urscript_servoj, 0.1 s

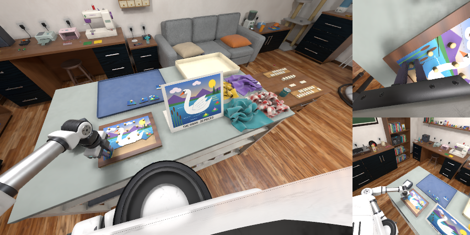R joints -103 102 105 123 88 70 -98, 528 279 34, 0 0 -100, 98 -18 0, 19. Torso joints 629. Base. Camera 242 -16 612, 59 -13 -80, -21 -98 0
servoj([-1.7987, 1.7823, 1.8412, 2.1527, 1.5360, 1.2271, -1.7126])
rq_move(210)
set_torso([0.629])
set_base([0.000, 0.000, 0.0000])

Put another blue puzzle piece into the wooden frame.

servoj([-1.8012, 1.7934, 1.8238, 2.1547, 1.5177, 1.2357, -1.7097])
